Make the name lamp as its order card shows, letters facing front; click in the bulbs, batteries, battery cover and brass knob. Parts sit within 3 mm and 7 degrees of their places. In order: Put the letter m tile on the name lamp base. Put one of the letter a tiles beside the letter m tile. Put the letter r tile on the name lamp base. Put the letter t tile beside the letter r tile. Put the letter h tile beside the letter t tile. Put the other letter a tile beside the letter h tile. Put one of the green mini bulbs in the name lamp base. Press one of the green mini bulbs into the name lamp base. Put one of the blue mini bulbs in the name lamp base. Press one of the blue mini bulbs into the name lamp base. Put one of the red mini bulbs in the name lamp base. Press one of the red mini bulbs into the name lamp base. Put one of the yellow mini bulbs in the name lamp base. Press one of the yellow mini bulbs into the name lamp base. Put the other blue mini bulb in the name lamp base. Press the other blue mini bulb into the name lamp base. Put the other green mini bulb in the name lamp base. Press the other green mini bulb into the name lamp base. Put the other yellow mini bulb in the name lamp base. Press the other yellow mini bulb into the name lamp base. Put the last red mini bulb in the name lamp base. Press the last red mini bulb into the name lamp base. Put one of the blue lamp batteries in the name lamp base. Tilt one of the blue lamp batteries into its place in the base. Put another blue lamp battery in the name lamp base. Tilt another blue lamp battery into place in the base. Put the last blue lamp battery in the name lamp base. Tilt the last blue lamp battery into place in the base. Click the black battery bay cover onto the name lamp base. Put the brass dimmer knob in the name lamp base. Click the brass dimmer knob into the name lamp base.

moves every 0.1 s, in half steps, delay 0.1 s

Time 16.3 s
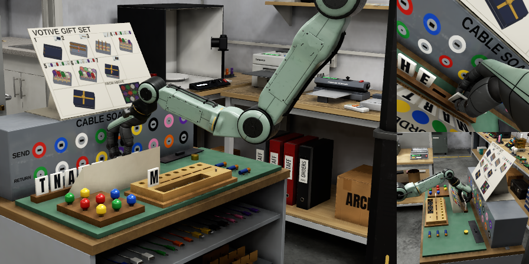C513 R444634730500600500425500566008t520541649i531568650m508568650r487548579e546594678

Rt500506500i500494500m500495500
Rt500504499i500498499m500499499
Rt500510497i499496498m500497498r500500498
Rt501515494i498494497m499494496r500500496
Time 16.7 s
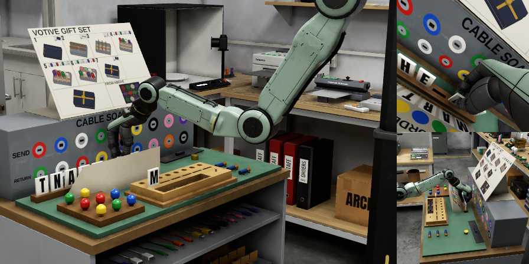C513 R443634730499600500425500566003t520543650i531564651m508565651r487548579e546594678

R500490500t501516494i498493497m499492496
R500472500t502516495i498491497m499491496r500500496
R501456498r500500497
R503450497r500500497
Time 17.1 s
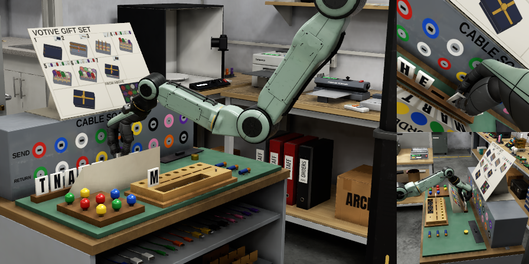C513 R443630730499600500425499566001t520544649i531564650m508565650r487548574e546593678

R512448489r500501497
R525450474
R537450459r500501497
R545440447
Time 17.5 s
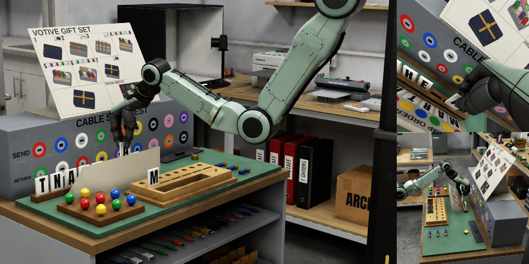C513 R447619726499600500425499566001t520544649i531564650m508564650r487549571e546594677

R551432440r500501498
R553432441500500500500
R553434441m500493497r500502499
R553434441
